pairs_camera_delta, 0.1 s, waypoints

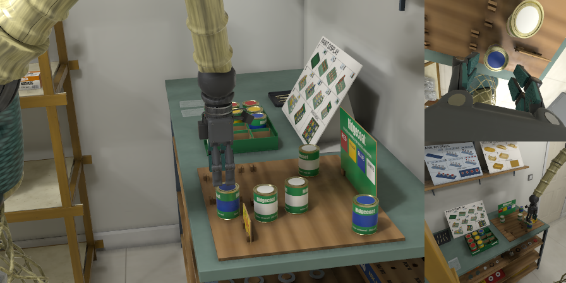R 22 73 1418, 5 92 38, 11 37 -92, 71. Base. Camera 1574, -5 -93 -37

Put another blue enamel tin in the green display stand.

position x=+0 y=+25 z=+11 rotation rx=-0.4 ry=-0.4 rz=-0.2 | base forward=+0 left=+0 turn_left=+0.0
